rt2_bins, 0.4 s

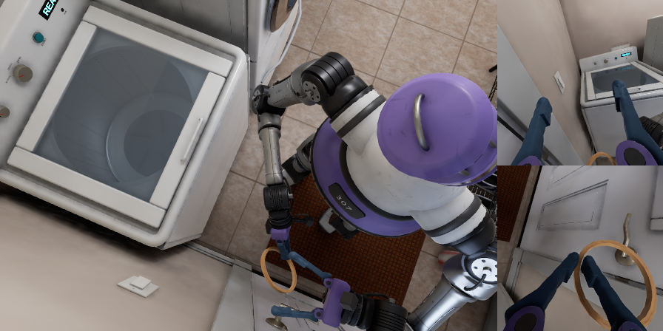R 373 22 900, 37 72 -59, 61 29 73, 6. L 422 18 1268, 51 -86 -11, -86 -51 1, 100. Camera 398 -131 2039, -10 -11 -99, -77 64 0

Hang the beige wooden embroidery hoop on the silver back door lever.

0 128 143 129 123 119 144 255 128 128 128 128 128 128 0
